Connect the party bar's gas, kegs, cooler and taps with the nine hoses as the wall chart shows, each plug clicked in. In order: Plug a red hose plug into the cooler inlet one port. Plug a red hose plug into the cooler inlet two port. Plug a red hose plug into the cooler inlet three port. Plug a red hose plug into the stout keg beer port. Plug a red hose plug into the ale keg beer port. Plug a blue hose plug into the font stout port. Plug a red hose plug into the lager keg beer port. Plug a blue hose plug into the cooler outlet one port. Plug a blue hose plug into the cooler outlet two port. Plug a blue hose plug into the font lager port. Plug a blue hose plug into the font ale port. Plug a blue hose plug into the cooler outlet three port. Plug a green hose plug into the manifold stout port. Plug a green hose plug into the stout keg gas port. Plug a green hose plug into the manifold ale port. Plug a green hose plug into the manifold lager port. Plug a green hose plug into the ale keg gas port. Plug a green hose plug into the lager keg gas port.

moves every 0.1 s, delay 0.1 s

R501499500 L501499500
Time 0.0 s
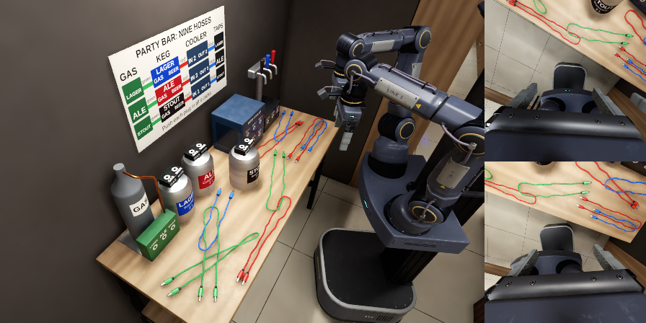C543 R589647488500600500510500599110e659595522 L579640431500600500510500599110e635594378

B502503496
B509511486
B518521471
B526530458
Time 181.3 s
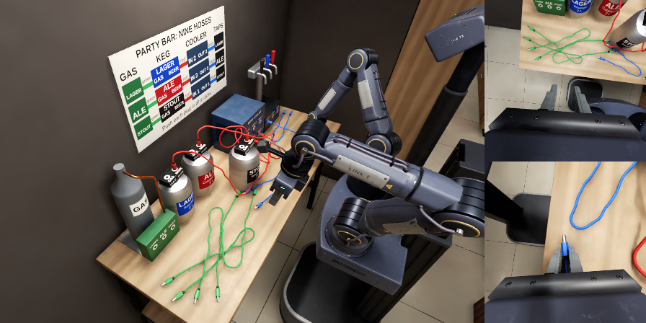C543 R579740503486590460405500533014e617615519 L523649376477597512546500589031e605604333

R499469500500503500500
R497463502500506500500
R491459507500512500500
R484458513501516500500
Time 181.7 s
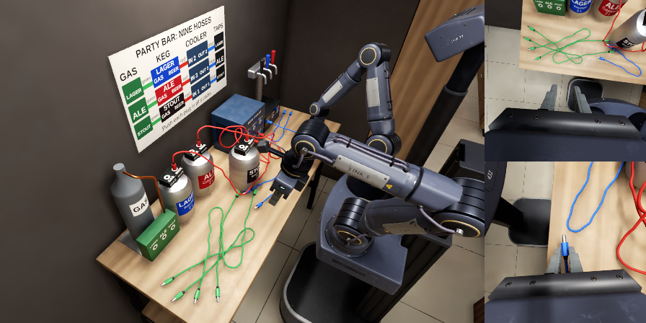C543 R578726504483591461408500539014e623607512 L523649376477597512546500589031e605604333

R478462517501518500500
R474466519501519499500
R472472520501519499500
R472476520502519499500
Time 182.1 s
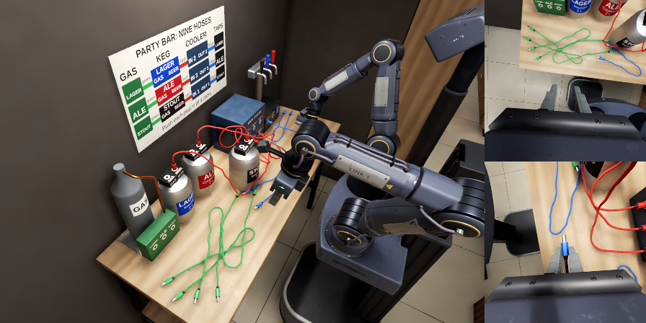C543 R568711511475591468422500562014e630601503 L523649375477597512546500589031e605604333

R471479520502519500500
R471482518501519500500
R472486516501519499500
R473487515501519499500
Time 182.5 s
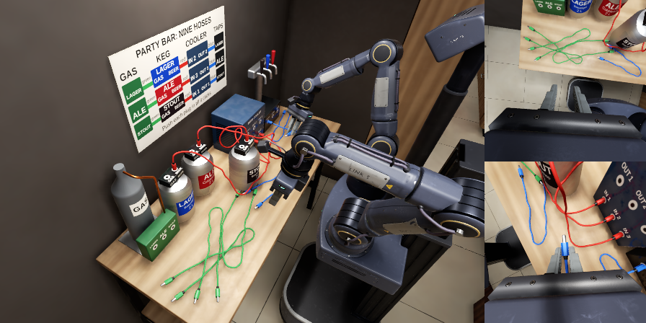C543 R555702520468592478443500582014e628600501 L523649376477597512546500589031e605604333

R473490514501518500500
R474492513501519500500
R474494510501519500500e481500493
R476495507501519500500
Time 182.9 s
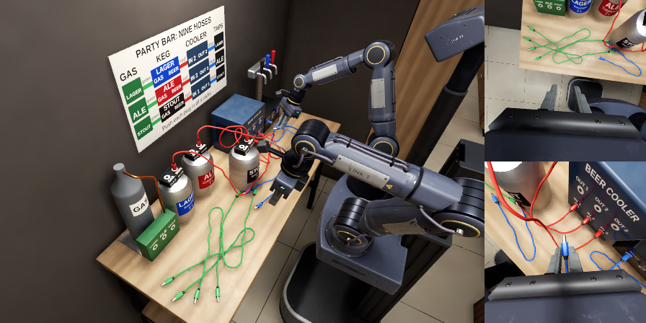C543 R542698526464593490471499596014e619600499 L523649376477597512546500589031e605604333

R478498505500519500500
R479500504500519501500
R481501501500518501500
R482502498500518501500
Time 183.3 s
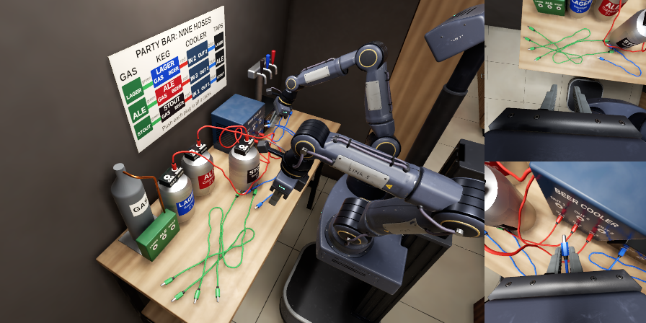C543 R534698528463593499495499600014e614601496 L523649376477597512546500589031e605604333

R484504496500519501500
R486506493500519501500
R488508489500519502500
R490509487501519502500
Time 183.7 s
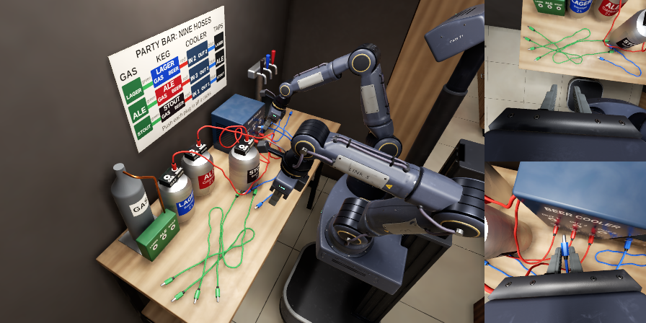C543 R526700525463592510523499597014e606601490 L523649376477597512546500589031e605604333

R492511485501518502500
R495512483501517502500
R497512481500513502500
R497510482500508502500
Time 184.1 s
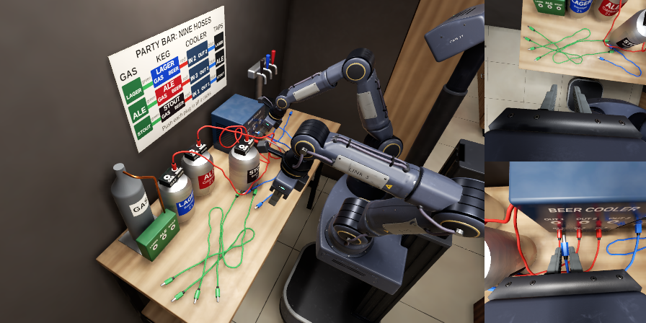C543 R523706519464591520548499588014e597602479 L523649375477597512546500589031e605604333

R494507491
R490503500500501501500
R493501503
hold
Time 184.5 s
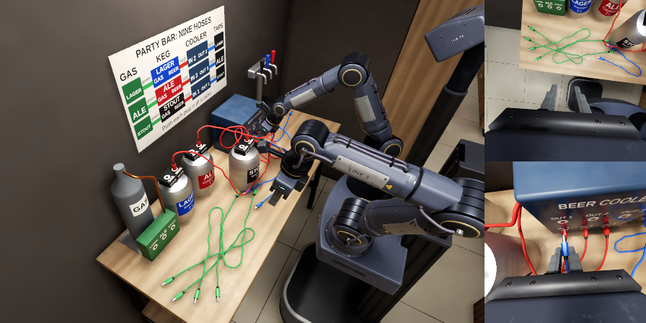C543 R519708516463590522552500585014e592604474 L523649375477597512546500589031e605604333

R501499500
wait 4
R500499500
R498499502
R497499503
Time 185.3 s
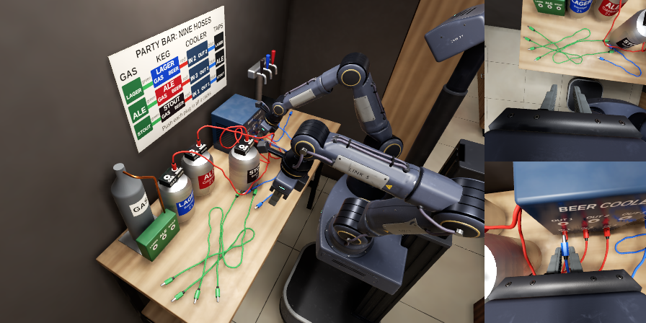C543 R519708516463590522552500586014e592604474 L523649375477597512546500589031e605604333

R497499503
R496499503
R496499503
R496499503
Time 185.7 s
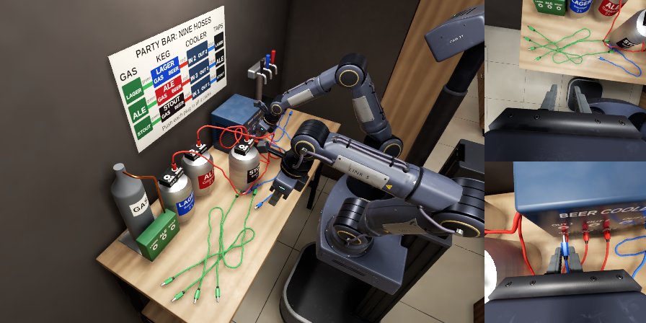C543 R517708517463590522552500586014e591605475 L523649375477597512546500589031e605604333

R496499503
R496499503
R497499503
R497499503
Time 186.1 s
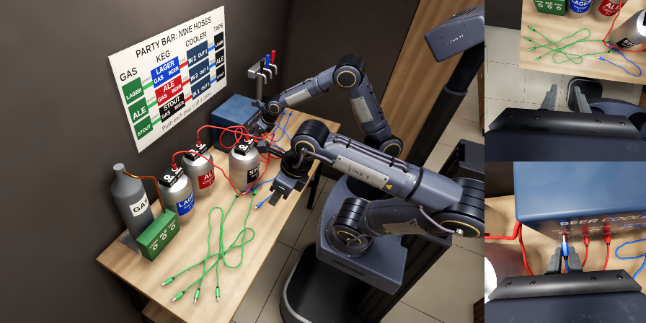C543 R515708519463590522552500586014e589606476 L523649375477597512546500589031e605604333

R496499503
R496499503
R496499503
R495500503
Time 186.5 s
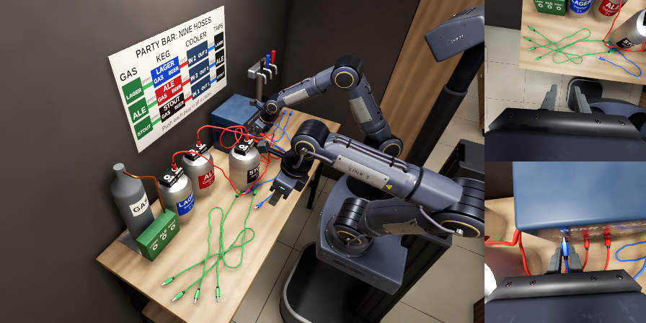C543 R513708520464590522552500585014e588607477 L523649375477597512546500589031e605604333

R494500504
R495500503
R494500504
R492500505501500501500
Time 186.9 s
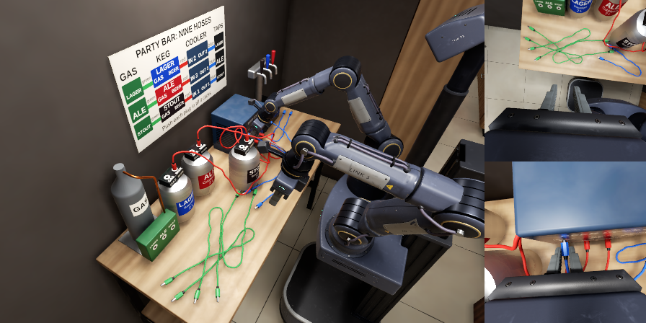C543 R512708521464591522552500585014e587608477 L523649375477597512546500589031e605604333

R491500506
hold
R494500504
hold
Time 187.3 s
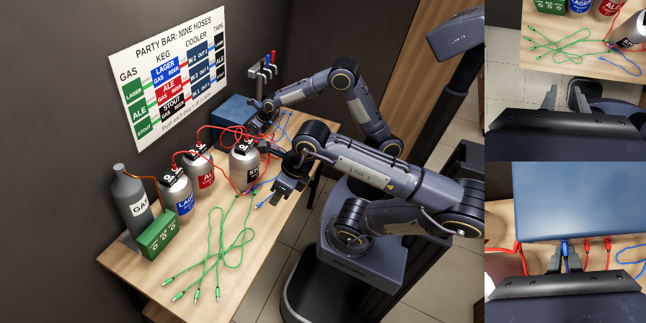C543 R511709521465591522552500585014e586609477 L523649375477597512546500589031e605604333

hold
R497500502
R500500500
R502500499
R503500499
hold
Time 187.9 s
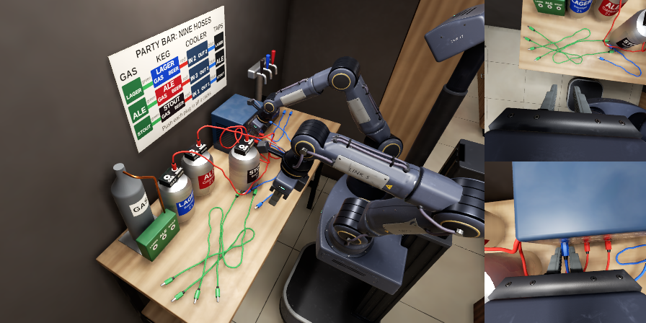C543 R511709521464590523552500585014e586608477 L523649375477597512546500589031e605604333

hold
R503500499500500500517
hold
hold
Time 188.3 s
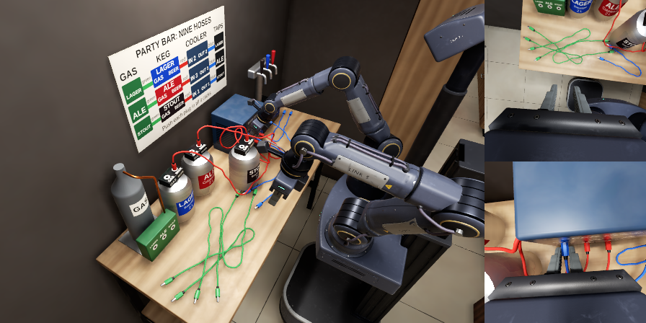C543 R511709521463590523552500585014e587608477 L523649375477597512546500589031e605604333

hold
R501499500
hold
hold
R501499500
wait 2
R505490498
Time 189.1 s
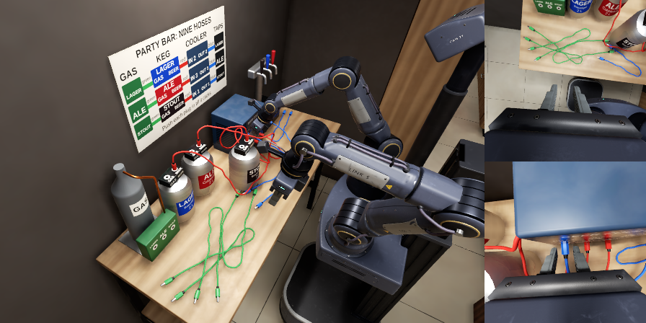C543 R511709521463590523552500585031e587608477 L523649375477597512546500589031e605604333

R509481495
R512473493e518486489
R516470493500499500500e522485490
R525469496500495499500
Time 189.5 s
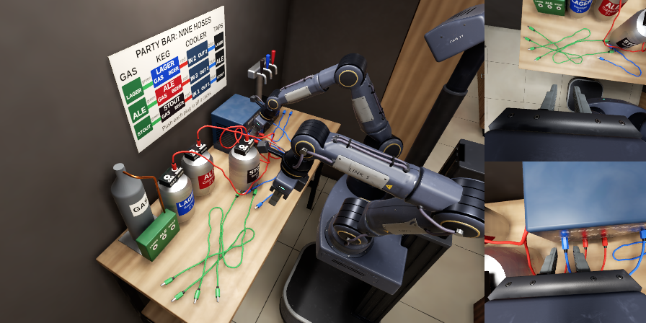C543 R515700519463590523552500586031e595602473 L523649375477597512546500589031e605604333

R536471499500490499500
R545475500500487499500
R550479497501486498500
R551482490501485498500
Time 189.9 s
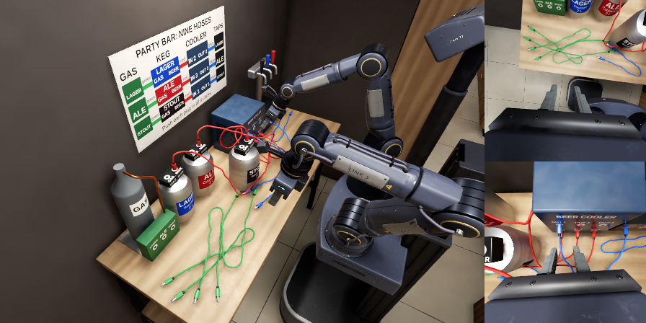C543 R531689518461590517538499592031e617594478 L523649375477597512546500589031e605604333

R550485482501483498500
R545491473502482498500
R538496464502481498500
R526501457501482499500
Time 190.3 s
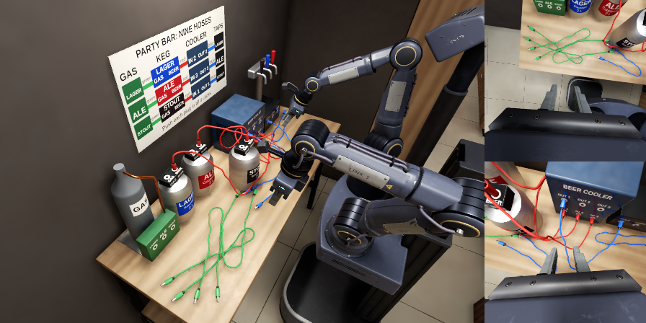C543 R551684509460591510514496599031e643593484 L523649375477597512546500589031e605604333

R517506450500481499500
R506511447500482499500
R497514446500482499500
R490518447500483499500
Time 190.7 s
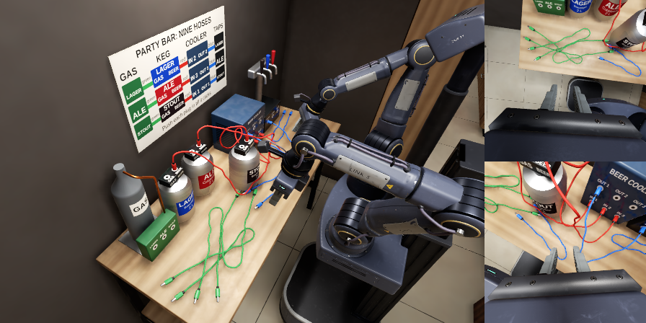C543 R556686491459591501490495599031e649595487 L523649375477597512546500589031e605604333

R484520449499484500500
R479521453498485500500
R476522457498486500500
R472525459498487500500
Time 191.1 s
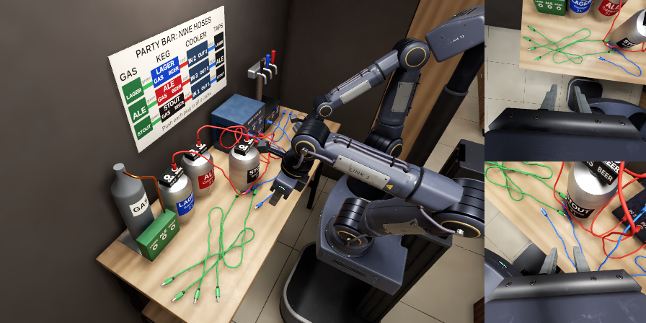C543 R549696467461592489464496593031e629592477 L523649375477597512546500589031e605604333

R470527462498487500500
R467529465498487501500
R465530469498487501500
R464532474498487500500
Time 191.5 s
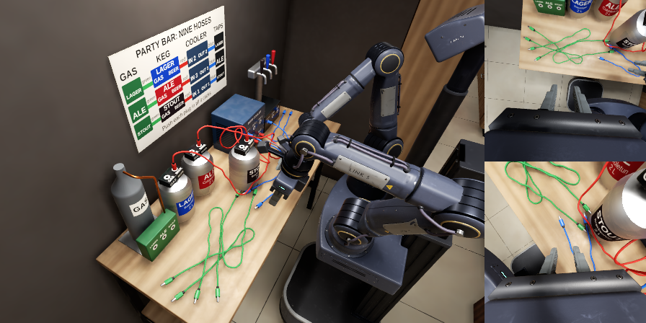C543 R538706453464591482449497586031e611595474 L523649375477597512546500589031e605604333

R465533479497487500500e447529505
R470535484498486500500e451532509
R477535490499487501500e459532513
R487530496499492501500e470526512
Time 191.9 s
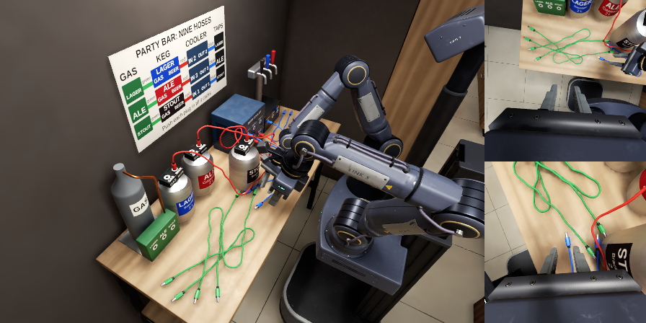C543 R523720443470591473433500574031e589606475 L523649375477597512546500589031e605604333

R496522500e482517508
R500511501499499501500e492508504
Re497503501
R500499501500500500500
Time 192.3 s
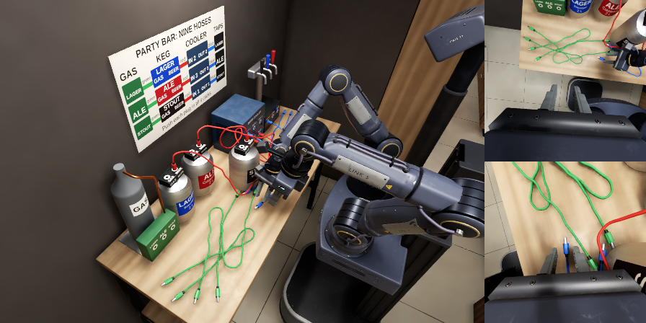C543 R520730442471591469427500569031e580614478 L523649375477597512546500589031e605604333

hold
hold
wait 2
R501501500
R501503500
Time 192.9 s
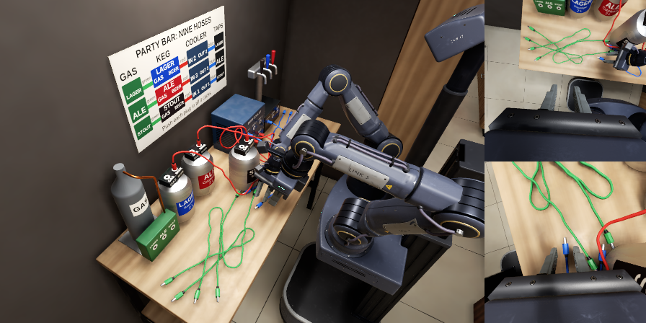C543 R520730442472591469427500569031e580614478 L523649375477597512546500589031e605604333

R501505500
R501505500
R502505501
R502505501
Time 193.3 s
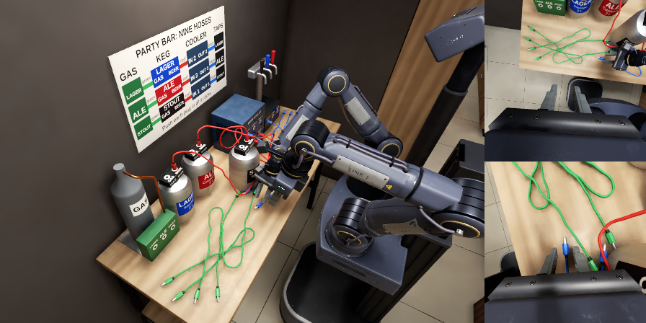C543 R520732442471591469427500568031e578616478 L523649375477597512546500589031e605604333

R501505501500500501500
R501505500
R501505500
R501505500
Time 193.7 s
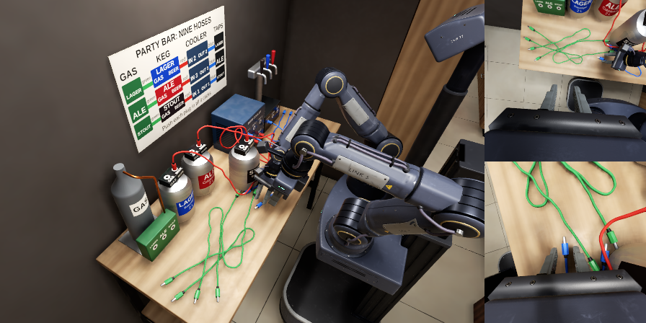C543 R520735442471591469427500568031e577617479 L523649375477597512546500589031e605604333

R501505500
R501505500
R501505500
R501505500
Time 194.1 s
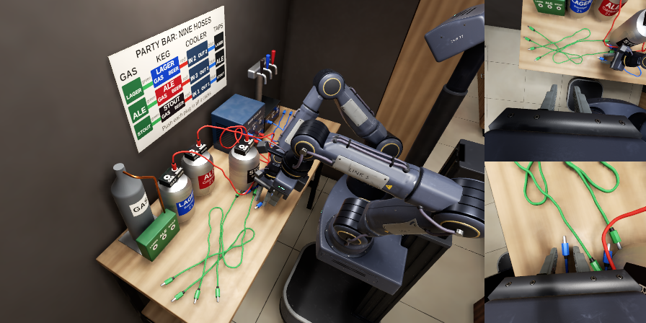C543 R520737442471591469427500568031e575619479 L523649375477597512546500589031e605604333

R501505500
R501505500
R501504501
R501502501
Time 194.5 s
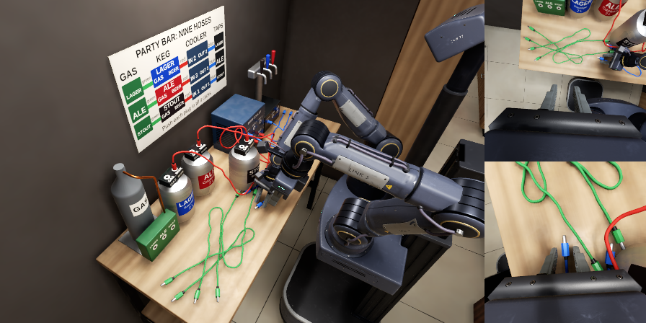C543 R520740442471591469427500568031e574620480 L523649375477597512546500589031e605604333

hold
hold
R501499500500500500469
hold
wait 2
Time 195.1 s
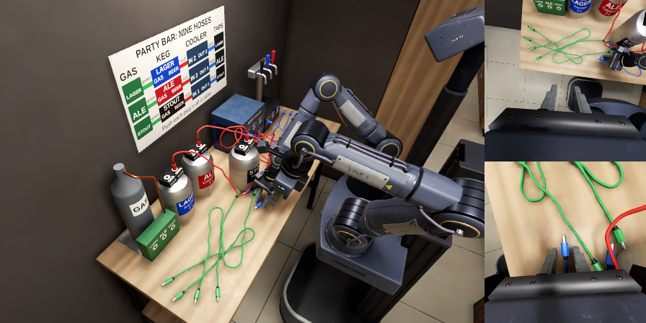C543 R520740442471591469427500568031e573621480 L523649375477597512546500589031e605604333

hold
hold
hold
hold
R503489501500502500500
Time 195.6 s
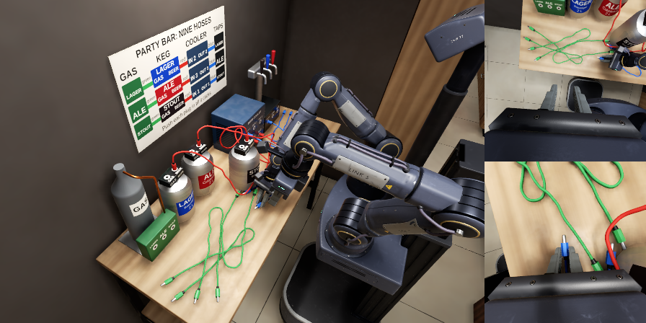C543 R520740442471591469427500568014e573621480 L523649375477597512546500589031e605604333

R505477503500505500500
R508463506500508500500
R511455509500511500500
R515452514500513500500
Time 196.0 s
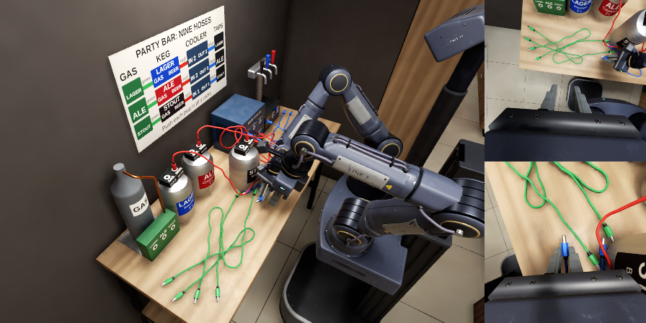C543 R522727444467591473435500576014e584610476 L523649375477597512546500589031e605604333

R518451518500514500500
R521453522500514500500
R524457526500513500500
R527460530500513500500
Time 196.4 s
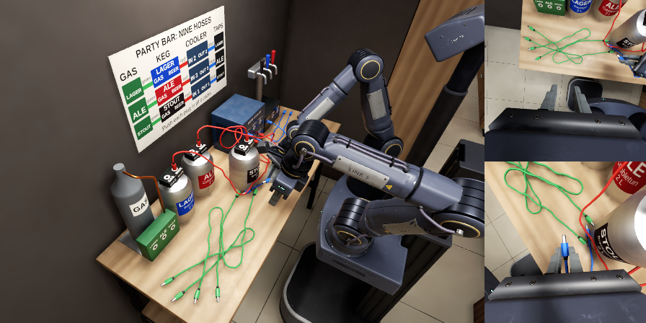C543 R529709452463590479450500587014e600599474 L523649375477597512546500589031e605604333

R529463532500512499500
R531467534500512499500
R532473537501513499500
R534481540501514499500
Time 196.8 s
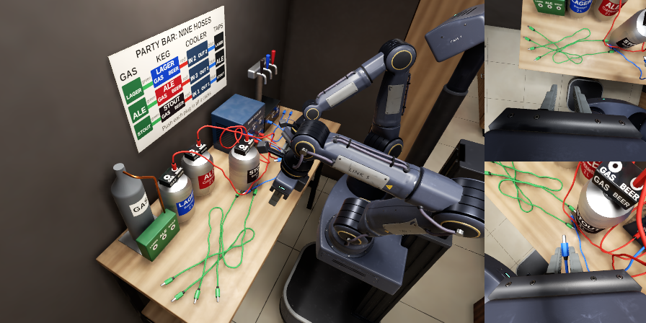C543 R542694466459590485467500594014e624592476 L523649375477597512546500589031e605604333

R536487542501515500500
R537493543501515500500
R538495545500514499500
R537497544500514499500
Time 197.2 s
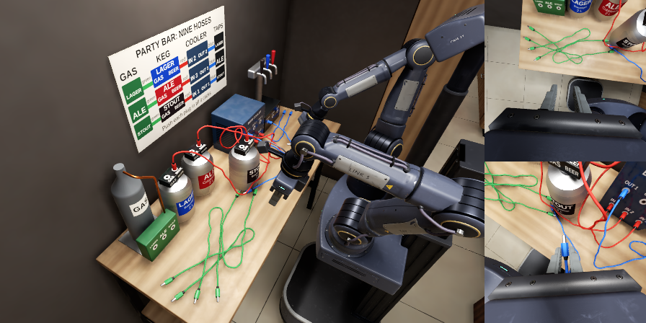C543 R559688486457590495490501600014e651595488 L523649375477597512546500589031e605604333

R537497545501514499500
R537497546501514499500
R537498546501514499500e543523509
R536499546501514500500e540522503
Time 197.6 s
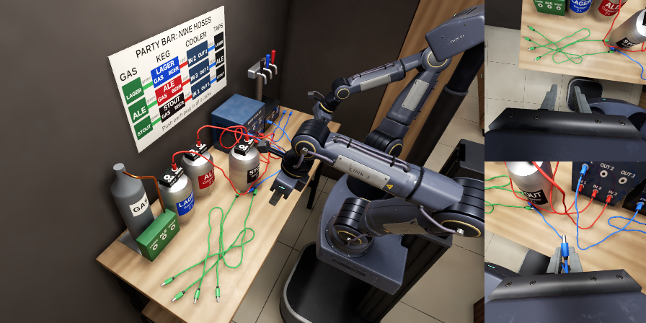C543 R573687502457590502508501600014e667602494 L523649375477597512546500589031e605604333

R535499546501514499500e533518496
R535500548502514499500e526513492
R534502548502514499500e519509491
R533506547501514499500
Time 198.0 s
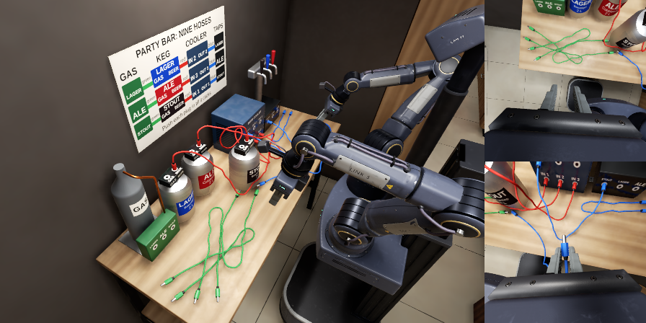C543 R589688524459590513530501595014e684612493 L523649375477597512546500589031e605604333

R533510546501514499500
R532513546501514499500
R532516546501514500500e498498500
R529517543501514500500e496499505
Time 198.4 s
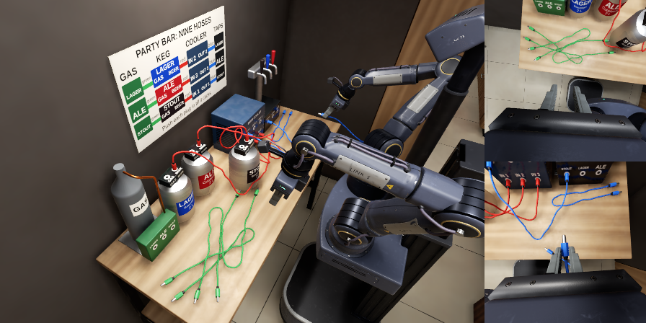C543 R601692541462591520547501588014e685612491 L523649375477597512546500589031e605604333

R526515538501512499500
R520512531501509499500
R513508520501506500500
R507504510
